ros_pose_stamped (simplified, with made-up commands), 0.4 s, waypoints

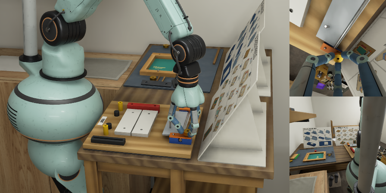R 160 -492 66, 0 0 -100, 77 -64 0, 20, tips 0 -17 146, 17 8 146, -16 10 146. Base. Camera -561 -1524 766, 44 79 -42, 86 -50 -3
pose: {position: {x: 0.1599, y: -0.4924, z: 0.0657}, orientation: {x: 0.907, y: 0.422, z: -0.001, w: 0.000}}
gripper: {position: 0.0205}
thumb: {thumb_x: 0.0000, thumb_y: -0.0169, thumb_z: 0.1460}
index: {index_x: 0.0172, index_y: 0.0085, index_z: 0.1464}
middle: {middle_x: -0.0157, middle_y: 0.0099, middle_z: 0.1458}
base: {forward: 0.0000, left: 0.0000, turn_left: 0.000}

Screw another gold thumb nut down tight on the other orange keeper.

pose: {position: {x: 0.1604, y: -0.4931, z: 0.0657}, orientation: {x: 0.999, y: -0.047, z: -0.001, w: -0.001}}
gripper: {position: 0.0065}
thumb: {thumb_x: 0.0000, thumb_y: -0.0054, thumb_z: 0.1404}
index: {index_x: -0.0009, index_y: 0.0010, index_z: 0.1378}
middle: {middle_x: -0.0018, middle_y: 0.0008, middle_z: 0.1384}
base: {forward: -0.0001, left: 0.0000, turn_left: 0.000}
